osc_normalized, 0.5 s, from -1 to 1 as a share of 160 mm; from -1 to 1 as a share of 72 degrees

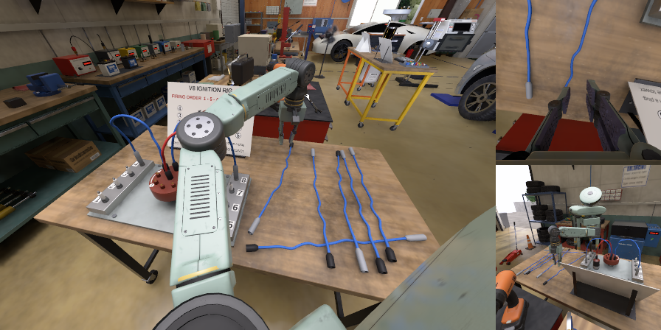R 668 -456 980, 7 -4 -100, 50 87 0, 28. Base. Head -29 41. Camera 230 -40 1351, 66 -36 -66, -48 -88 0

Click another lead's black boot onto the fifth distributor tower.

[0.289, -0.523, -0.219, -0.041, -0.059, -0.214, 0.54, 0.000, 0.000, 0.000, 0.000, 0.000]
